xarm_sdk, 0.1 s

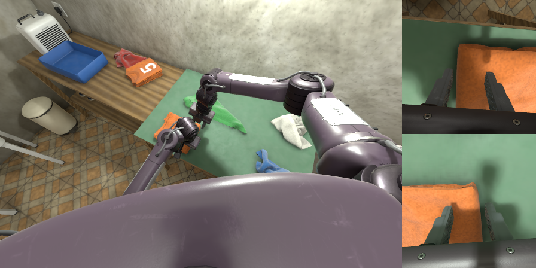R 522 -69 67, 2 18 -98, -58 -80 -16, 42. L 420 6 67, 17 7 -98, 58 80 16, 43. Base. Head -10 62. Camera 119 -12 727, 46 -8 -88, -17 -99 0
right.set_servo_cartesian([521.5, -68.9, 66.7, -170.9, 4.8, -35.2])
right.set_gripper_position(327)
left.set_servo_cartesian([420.0, 5.5, 67.3, 171.0, 5.3, 143.4])
left.set_gripper_position(328)
base.move(0.0, 0.0, 0.0)
head.move(-9.9, 61.9)

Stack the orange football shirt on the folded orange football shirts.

right.set_servo_cartesian([521.8, -68.6, 64.4, -170.9, 4.8, -35.3])
right.set_gripper_position(373)
left.set_servo_cartesian([420.1, 6.2, 65.2, 171.0, 5.3, 143.4])
left.set_gripper_position(367)
head.move(-9.8, 61.9)
